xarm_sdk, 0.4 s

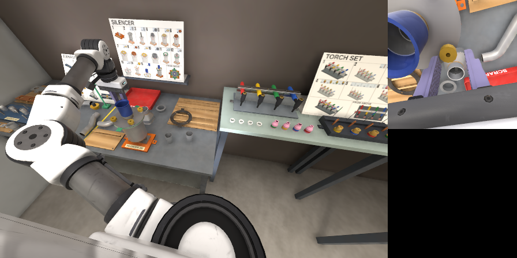R 678 450 222, 0 1 -100, 1 100 1, 35. Base. Head 11 49. Camera 247 15 610, 65 13 -75, 20 -98 0
arm.set_servo_cartesian([678.4, 450.5, 222.3, 179.6, -0.1, 179.3])
arm.set_gripper_position(271)
base.move(0.0, 0.0, 0.0)
head.move(11.4, 48.6)

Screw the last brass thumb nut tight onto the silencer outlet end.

arm.set_servo_cartesian([678.2, 450.5, 222.4, 179.9, 0.2, 234.4])
head.move(11.3, 48.6)
